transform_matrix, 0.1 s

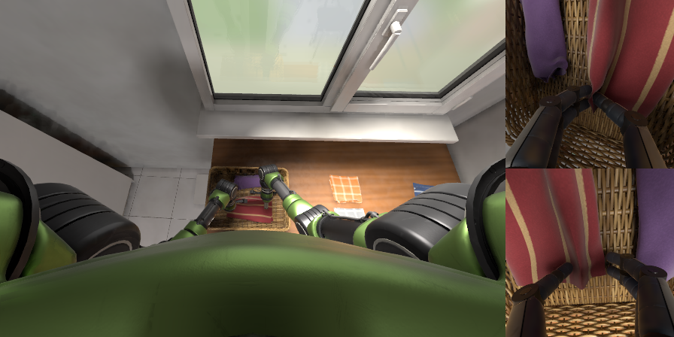R 311 -70 33, 0 0 -100, 100 -1 0, 48, tips 0 -33 145, 12 32 147, -12 32 147. L 304 110 60, 34 0 -94, -94 1 -34, 0, tips 0 12 146, 12 -5 147, -12 -5 148. Base. Head 0 69. Camera 88 0 1071, 36 0 -93, 0 -100 0
right matrix: 0.009 1.000 -0.005 0.311 1.000 -0.009 0.003 -0.070 0.003 -0.005 -1.000 0.033; gripper: 0.048; thumb: 0.000 -0.033 0.145; index: 0.012 0.032 0.147; middle: -0.012 0.032 0.147
left matrix: -0.013 -0.941 0.339 0.304 -1.000 0.012 -0.005 0.110 0.001 -0.339 -0.941 0.060; gripper: 0.000; thumb: 0.000 0.012 0.146; index: 0.012 -0.005 0.147; middle: -0.012 -0.005 0.148
base: 0.000 0.000 0.000
head: -0.001 1.200

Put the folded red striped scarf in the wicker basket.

right matrix: 0.009 1.000 -0.004 0.311 1.000 -0.009 0.003 -0.070 0.003 -0.005 -1.000 0.033; gripper: 0.049; thumb: 0.000 -0.034 0.146; middle: -0.012 0.033 0.147
left matrix: -0.012 -0.938 0.346 0.304 -1.000 0.011 -0.005 0.110 0.001 -0.346 -0.938 0.061; thumb: 0.000 -0.013 0.133; index: 0.012 0.013 0.138; middle: -0.012 0.016 0.137
